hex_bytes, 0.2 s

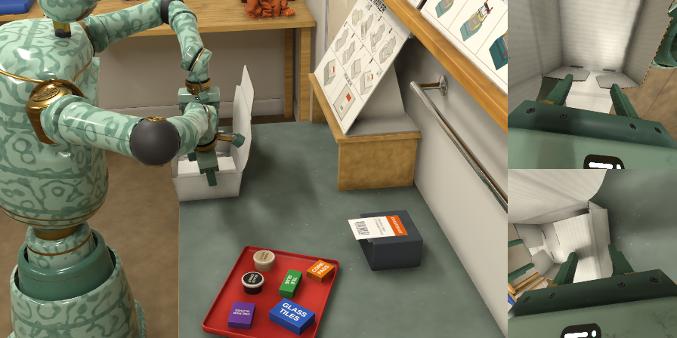R -134 855 1490, 4 90 44, 17 43 -89, 57. L -170 848 1715, 1 100 -1, -100 1 -1, 70. Base. Camera 933, -1 50 87, 100 3 0

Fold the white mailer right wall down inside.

8008008008008008007AB8317FB83E8007F77DC743800800800
